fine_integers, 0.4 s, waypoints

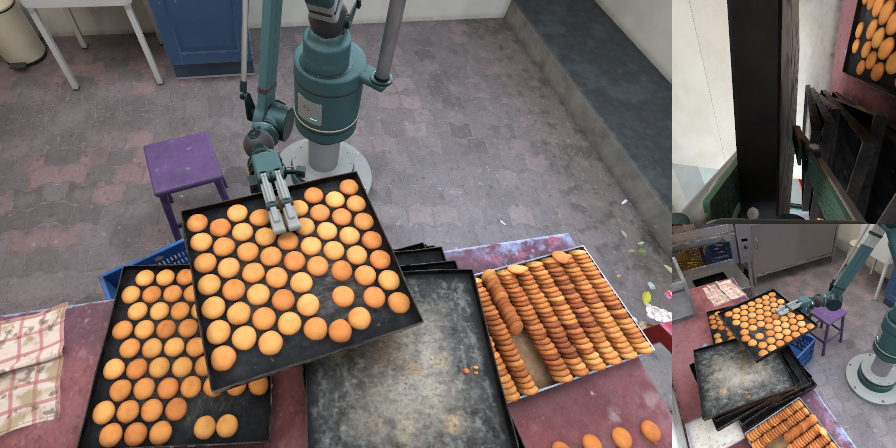R 808 417 226, 60 78 14, 8 11 -99, 28. Camera 1141 712 991, -46 -23 -86, -56 83 7
80773,41727,22577,-13769,4710,-5360,2819

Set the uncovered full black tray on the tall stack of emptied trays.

73394,55109,22911,-13377,4097,-4998,2209
